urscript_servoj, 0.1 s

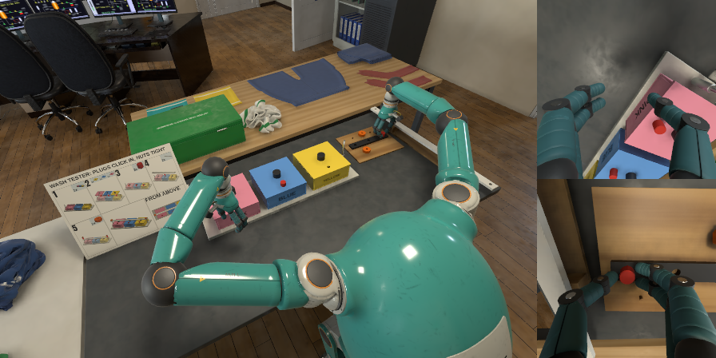R joints 115 78 -85 51 103 -90 -90, 613 -501 38, -1 0 -100, 1 100 0, 24, tips 0 -21 146, 12 20 147, -12 20 146. L joints 134 102 -85 118 -68 96 71, 425 331 125, 0 0 -100, 91 42 0, 59, tips 0 38 146, 12 -37 147, -12 -38 147. Torso joints 336. Base. Camera -131 398 850, 66 -25 -71, -44 -89 -9
servoj([2.0149, 1.3628, -1.4918, 0.8953, 1.7905, -1.5744, -1.5787]) # right
rq_move(207) # right
set_thumb([0.000, -0.021, 0.146]) # right
set_index([0.012, 0.020, 0.147]) # right
set_middle([-0.012, 0.020, 0.146]) # right
servoj([2.3368, 1.7768, -1.4771, 2.0611, -1.1897, 1.6777, 1.2321]) # left
rq_move(136) # left
set_thumb([0.000, 0.038, 0.146]) # left
set_index([0.012, -0.037, 0.147]) # left
set_middle([-0.012, -0.038, 0.147]) # left
set_torso([0.336])
set_base([0.000, 0.000, 0.0000])

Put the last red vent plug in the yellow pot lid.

rq_move(224) # right
set_thumb([0.000, -0.016, 0.146]) # right
set_index([0.012, 0.015, 0.147]) # right
set_middle([-0.012, 0.015, 0.146]) # right
rq_move(135) # left
set_thumb([0.000, 0.039, 0.146]) # left
